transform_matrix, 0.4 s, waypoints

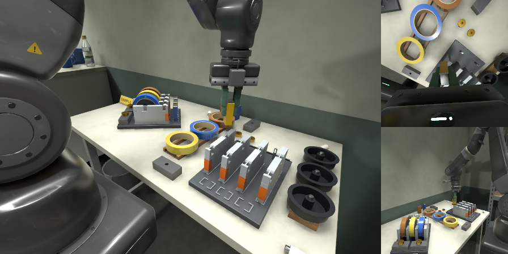R 451 -140 149, 0 0 -100, 56 -83 0, 17. Base. Camera 21 -290 331, 75 47 -46, 54 -84 1
matrix: 0.831 0.557 0.000 0.451 0.557 -0.831 0.002 -0.140 0.001 -0.001 -1.000 0.149; gripper: 0.017
base: 0.000 0.000 0.000

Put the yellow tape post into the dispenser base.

matrix: 0.446 0.895 -0.004 0.358 0.895 -0.446 -0.007 -0.179 -0.008 0.000 -1.000 0.148; gripper: 0.000
